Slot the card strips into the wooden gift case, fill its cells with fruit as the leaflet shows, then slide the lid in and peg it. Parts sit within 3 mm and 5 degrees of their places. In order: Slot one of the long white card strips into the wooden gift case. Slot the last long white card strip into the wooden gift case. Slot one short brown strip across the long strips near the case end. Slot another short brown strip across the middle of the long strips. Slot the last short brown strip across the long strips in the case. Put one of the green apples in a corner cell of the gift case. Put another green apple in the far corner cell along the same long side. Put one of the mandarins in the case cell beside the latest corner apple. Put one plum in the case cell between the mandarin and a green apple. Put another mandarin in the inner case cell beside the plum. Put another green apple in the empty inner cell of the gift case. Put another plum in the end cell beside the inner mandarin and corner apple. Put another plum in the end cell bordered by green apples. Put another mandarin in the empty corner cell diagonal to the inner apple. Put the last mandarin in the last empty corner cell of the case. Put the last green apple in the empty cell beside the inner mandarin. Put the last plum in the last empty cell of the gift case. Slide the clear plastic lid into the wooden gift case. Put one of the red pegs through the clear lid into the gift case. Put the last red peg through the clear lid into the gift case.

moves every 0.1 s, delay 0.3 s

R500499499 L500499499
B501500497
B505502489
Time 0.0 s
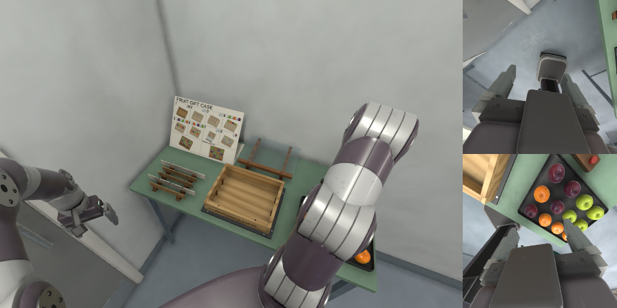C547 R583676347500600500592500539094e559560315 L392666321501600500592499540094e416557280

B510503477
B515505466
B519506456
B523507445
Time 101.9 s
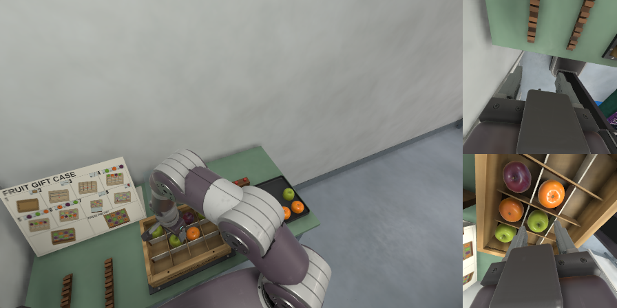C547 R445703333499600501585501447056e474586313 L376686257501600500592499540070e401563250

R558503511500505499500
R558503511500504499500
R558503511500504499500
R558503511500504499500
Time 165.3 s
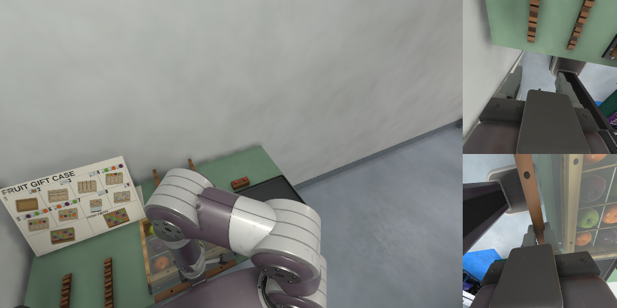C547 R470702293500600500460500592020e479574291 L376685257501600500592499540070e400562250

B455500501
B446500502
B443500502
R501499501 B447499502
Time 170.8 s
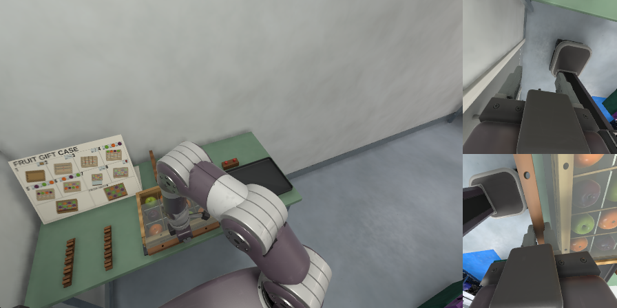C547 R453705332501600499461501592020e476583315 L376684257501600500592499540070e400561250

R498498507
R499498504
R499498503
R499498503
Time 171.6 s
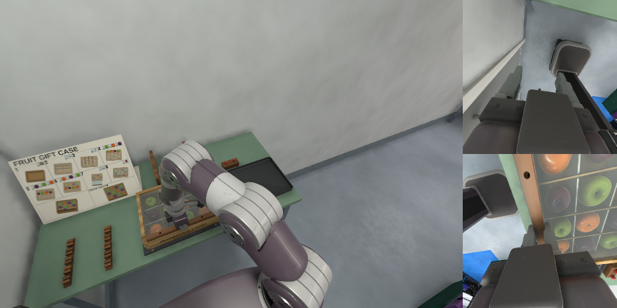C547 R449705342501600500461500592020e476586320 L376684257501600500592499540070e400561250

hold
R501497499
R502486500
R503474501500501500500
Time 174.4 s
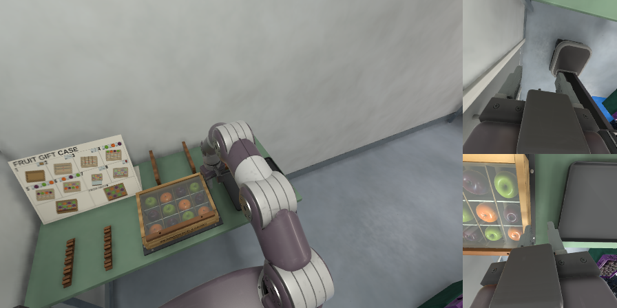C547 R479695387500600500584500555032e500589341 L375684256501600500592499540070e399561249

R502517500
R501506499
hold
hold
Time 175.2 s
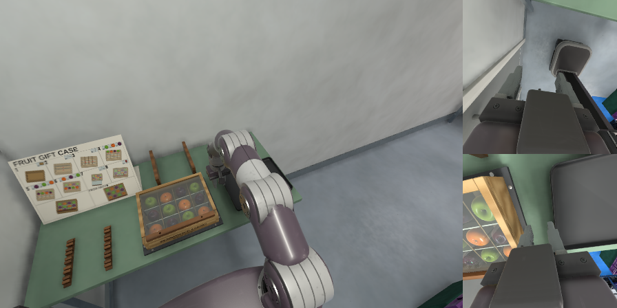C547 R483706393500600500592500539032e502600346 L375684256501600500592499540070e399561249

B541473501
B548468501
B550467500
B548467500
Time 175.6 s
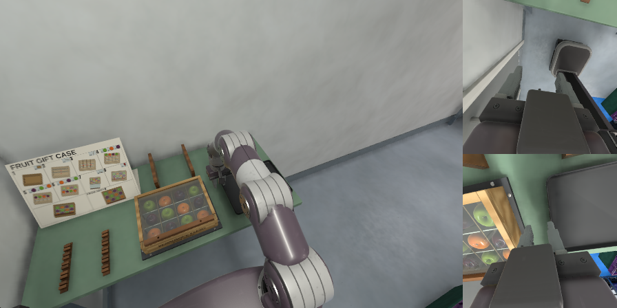C546 R483705395500600501592499539032e502600348 L376684258501600500592499540070e400561252

B542472501
B532479501
B519487500
hold
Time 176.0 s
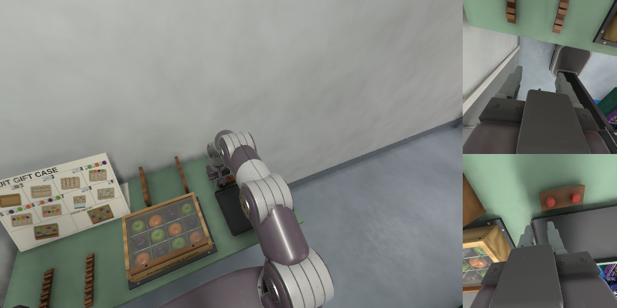C547 R483706393500600500592500539032e502600345 L375684256501600499592499540070e399561248

hold
hold
hold
hold
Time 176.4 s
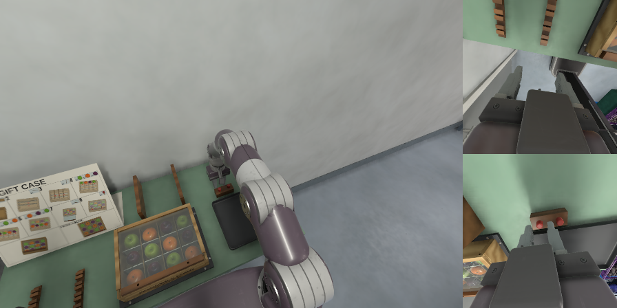C547 R483706391500600500592500539032e502599343 L376684255501600499592500540070e399561247

hold
hold
hold
hold
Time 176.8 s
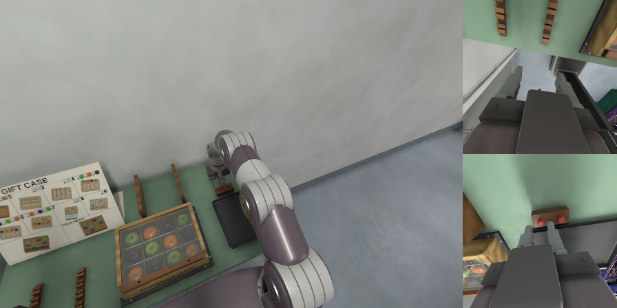C547 R483706393500600500592500539032e502600346 L375684257501600500592499540070e399561250

hold
R502509499500500500497 Le494497502
R503518498
R503522497
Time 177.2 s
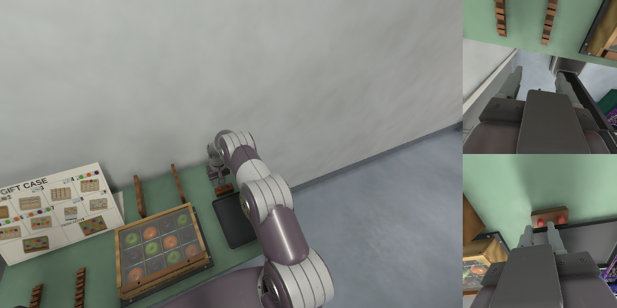C547 R483706393500600500592500539032e502600346 L375684256501600500592499540070e399561249

R503521498
R502511498
R501503499
hold
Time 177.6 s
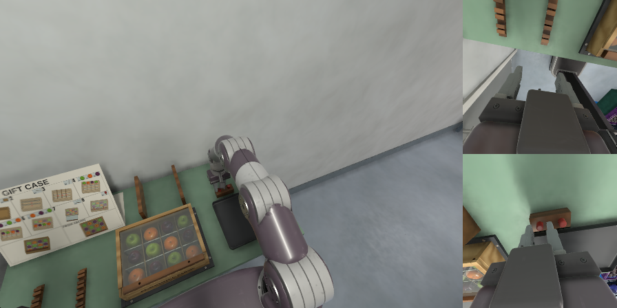C547 R483714392500600500592500539029e502606346 L375686256501600500592499540070e398563250

R501499499500500500472
hold
hold
R501500500
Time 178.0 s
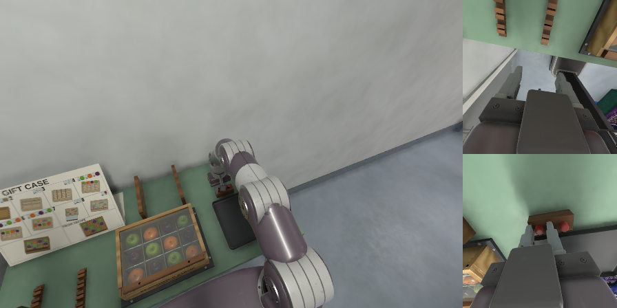C547 R484717392500600500592500539029e502609347 L375686256501600500592499540070e398562250

R501498500
R501486500
R501472499
R500458497
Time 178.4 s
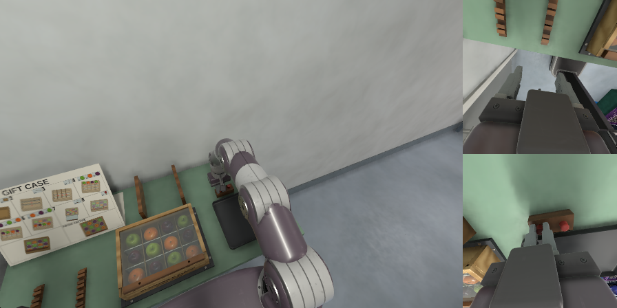C547 R484717392500600500592500539014e502608347 L375686256501600500592499540070e398562250

R498451493
R490453481
R482463468
R476477459
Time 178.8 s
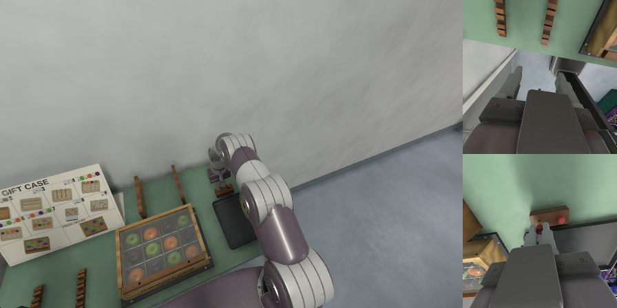C547 R484707392500600500592500539014e502600345 L375686256501600500592499540070e398562250

R473490454
R472498452
R471500452
R471500452
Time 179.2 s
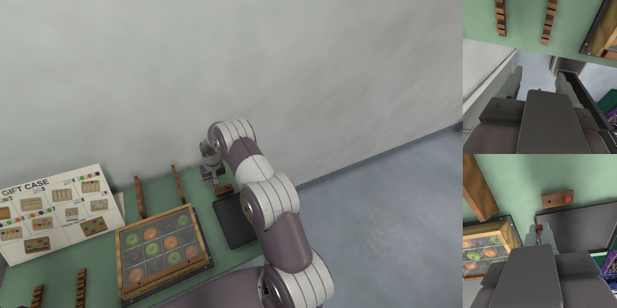C547 R477692381500600501592499539014e498583337 L375686256501600500592499540070e398562250

R472500452
R472500451
R472500452
R472500452
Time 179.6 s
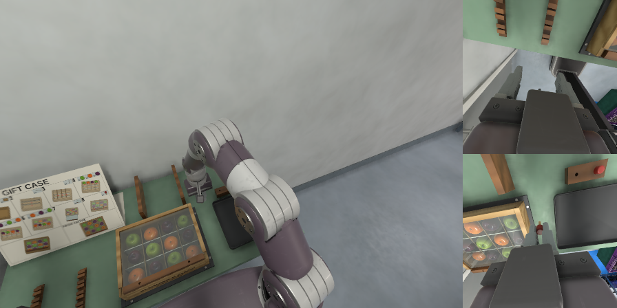C547 R465692362501600501592499539014e490578328 L375686256501600500592499540070e398562250

R471500453
R472501452
R472501452
R471500452
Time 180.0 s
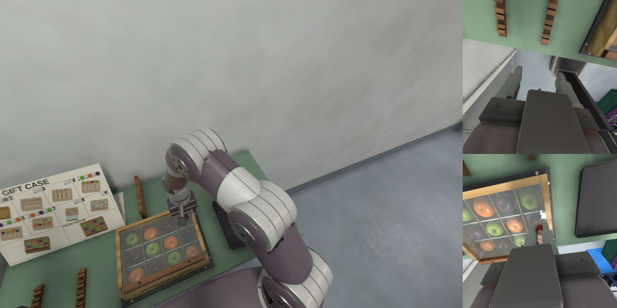C547 R452692342501600501592499539014e481576317 L376686257501600500592499540070e398562250

R471500452
R471500452
R471500452
R471500453
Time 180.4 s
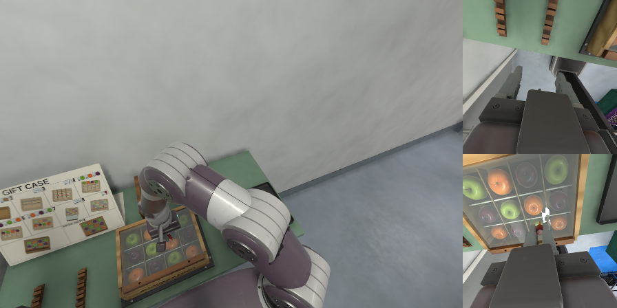C547 R440693323501600501592499539014e473576305 L376686257501600500592499540070e398562250

R472500453
R477500461
R484500471
R492500484
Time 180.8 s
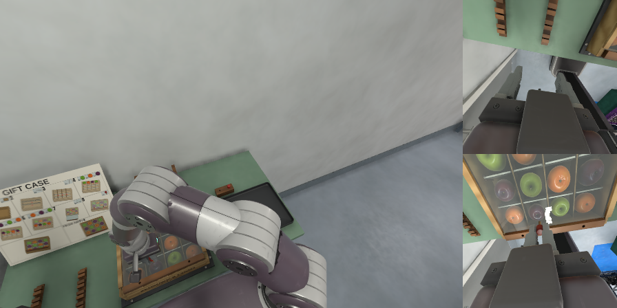C547 R428693304501600501592499539014e467578293 L376686257501600500592499540070e398562250

R498499494
hold
hold
R502504499500501500500
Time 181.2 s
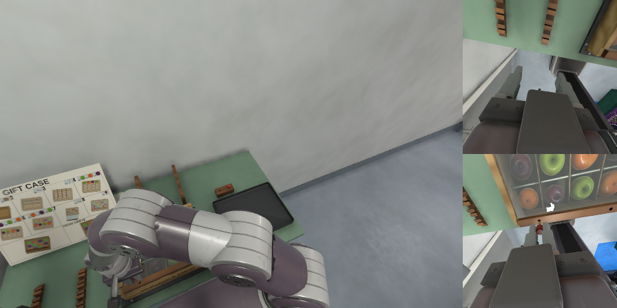C547 R421693292500600501592499539014e463580285 L376686257501600500592499540070e398562251

R502508498
R502509498
R501506499
R501505500
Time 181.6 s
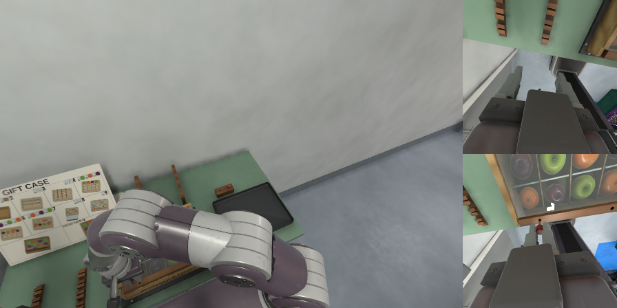C547 R420694291500600500592500539014e463580285 L376686257501600500592499540070e398562250

R501504500
hold
hold
hold
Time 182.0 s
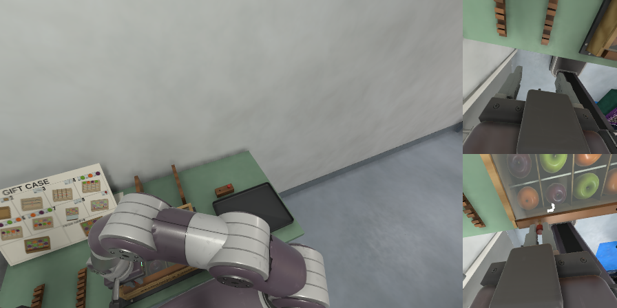C547 R421697291500600500592500539014e462583285 L376686257501600500592499540070e398562251

hold
R501505499
R501511499
R501513500
R501510500
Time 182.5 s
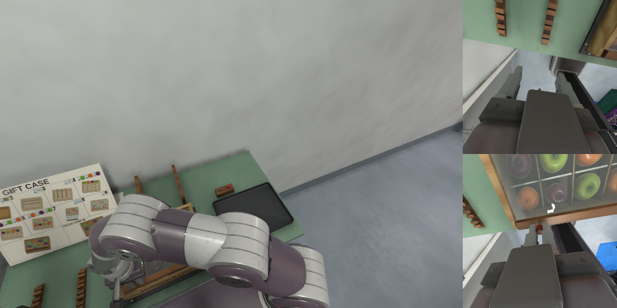C547 R421698291500600500592500539014e462583285 L376686257501600500592499540070e398562251

R501507500
R501504500500500500514
R501502500500500500500
hold
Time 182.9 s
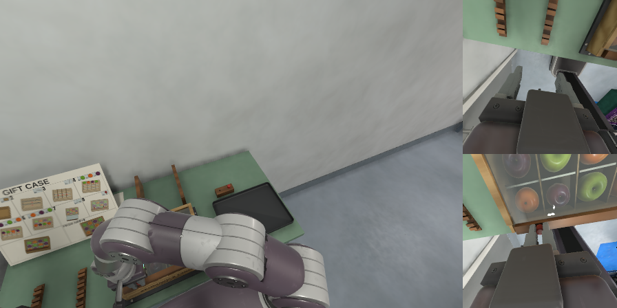C547 R421703291500600500592500539014e460587285 L376686257501600500592499540070e398562251

R501500500
R501497500
R502485500
R504473503
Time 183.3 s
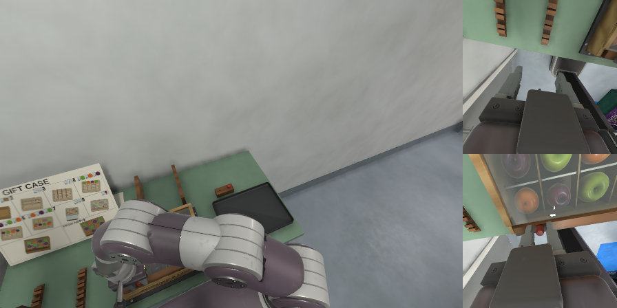C547 R421704291500600500592500539028e460588285 L376686257501600500592499540070e398562250

R513472516
R524480531
R531490542
R533497546
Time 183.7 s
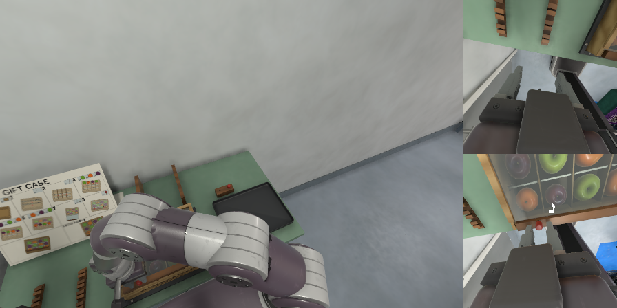C547 R422697292500600500592500539028e462583285 L376686257501600500592499540070e398562251

R534501547
R534501547
R535502547
R535502547
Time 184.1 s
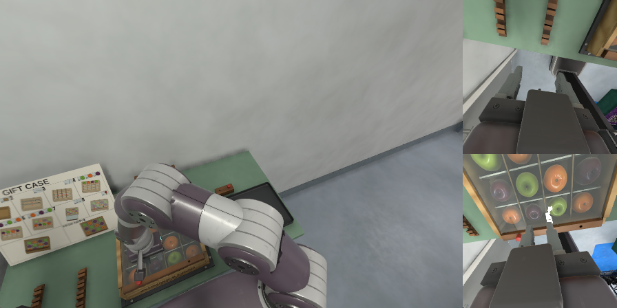C547 R433693309500600499592500539028e468577295 L376686257501600500592499540070e398562250

R535502547
R535501547
R534501547
R534501547
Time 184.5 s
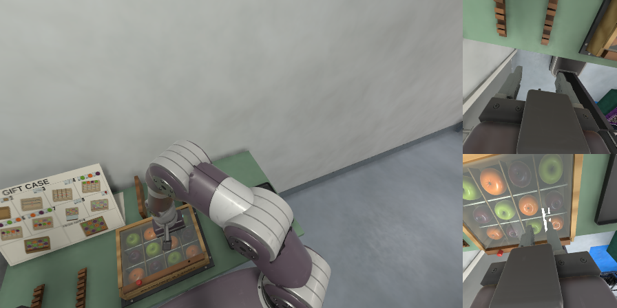C547 R447694329500600499592501539028e476576308 L376686257501600500592499540070e398562250

R534501548
R535502548
R534502548
R534502547501500500503
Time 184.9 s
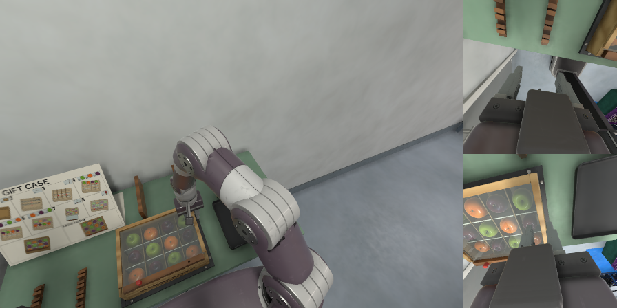C547 R461695348500600499592500539028e485577321 L376686257501600500592499540070e398562250

R534501549
R534501549
R534501548
R534503548
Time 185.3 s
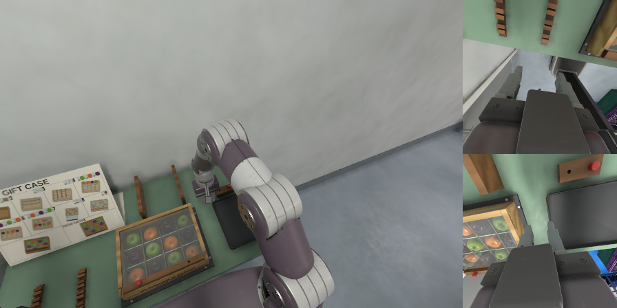C547 R474696368500600499592501539031e494581332 L375686256501600500592499540070e398562250

R532510545
R529519540
R520525527
R510526513
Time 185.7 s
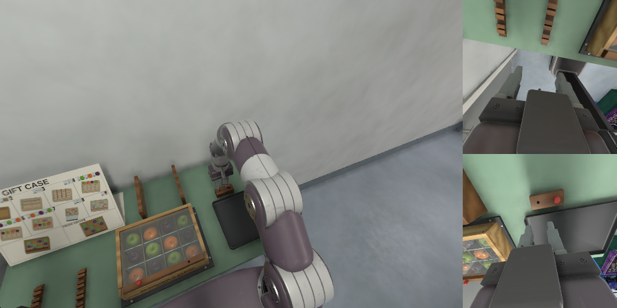C547 R488697387500600499592501539031e504588341 L375686256501600500592499540070e398562250

R503517504
hold
hold
R500499499501500500500
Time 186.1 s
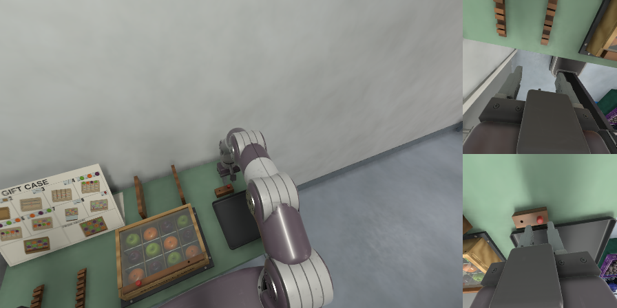C547 R494707396500600499592501539031e509601347 L375686256501600500592499540070e398562249

hold
hold
hold
hold
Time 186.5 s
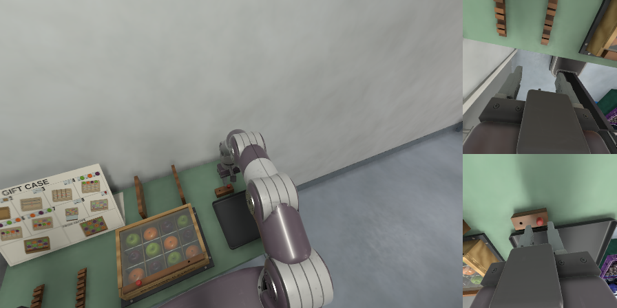C547 R494708397500600500592500539031e509602348 L375686256501600500592499540070e398562250

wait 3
R501508500
R501518500500500500497
R501522499
R501520499
R501512499
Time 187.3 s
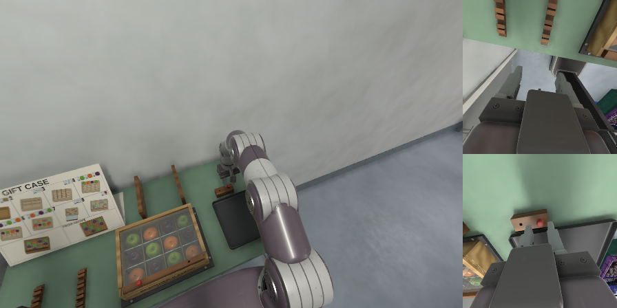C547 R494710397500600500592500539030e509603348 L375686256501600500592499540070e398562250

hold
hold
R500498499500500500472
hold
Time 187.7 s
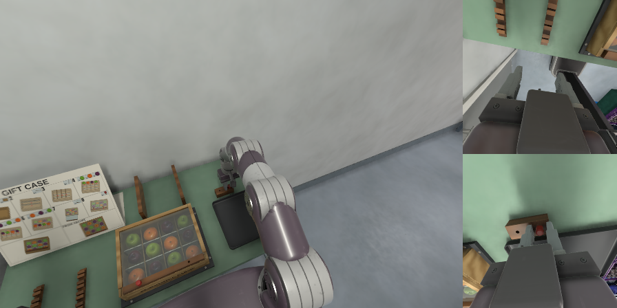C547 R494717397500600500592500539028e509610349 L375686256501600500592499540070e398562250

hold
hold
R501497499
R501486499
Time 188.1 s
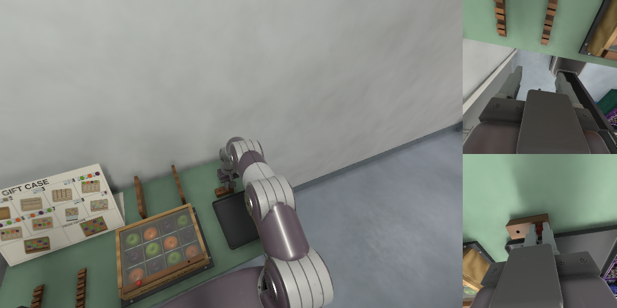C547 R494717397500600500592500539014e508610349 L375686256501600500592499540070e398562250

R501473499
R500459497
R498452492500500500500
R493453480
R488463466
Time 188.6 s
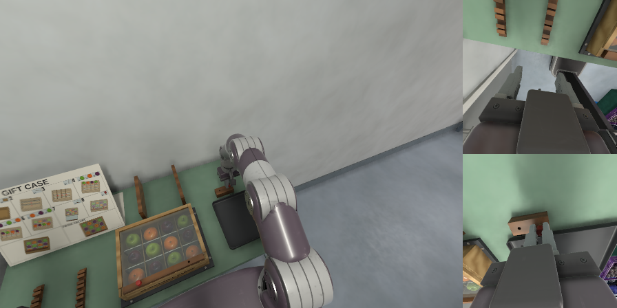C547 R494712397500600500592500539014e509605348 L375686256501600500592499540070e398562250

R484478456
R481491450
R480498447
R480500447
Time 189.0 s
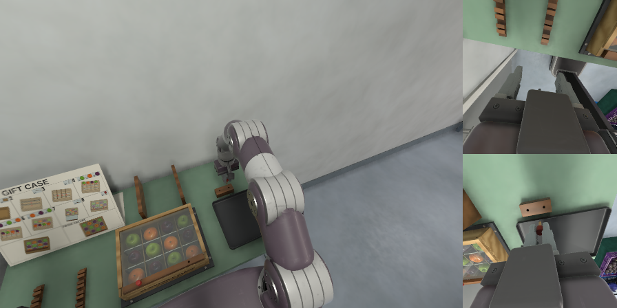C547 R491694390500600501592499539014e507587342 L375686256501600500592499540070e398562250

R481500447
R481500448
R480501447
R480501447
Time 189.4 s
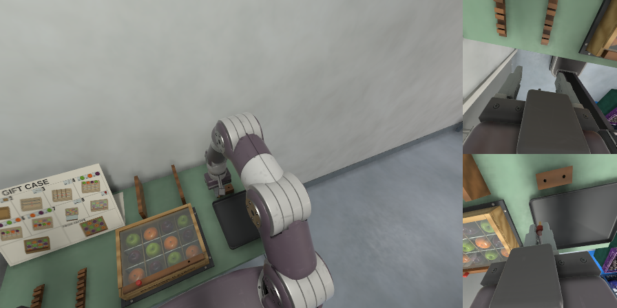C547 R483692369500600501592499539014e501577332 L375686256501600499592499540070e398562250

R481501447
R481501447e478492476 Le501500500
R481501448
R481500448
